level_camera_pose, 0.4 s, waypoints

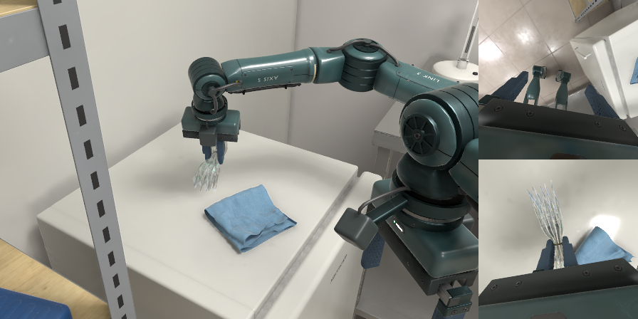R -51 523 816, 3 97 24, 99 1 -15, 16. L 171 381 318, 0 100 0, -25 0 97, 110. Camera 614, 0 54 84, 100 0 0
R487631454503597524599501485016 L543595330500600500475500597110

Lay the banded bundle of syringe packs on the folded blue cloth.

R498630437513597520582501443015
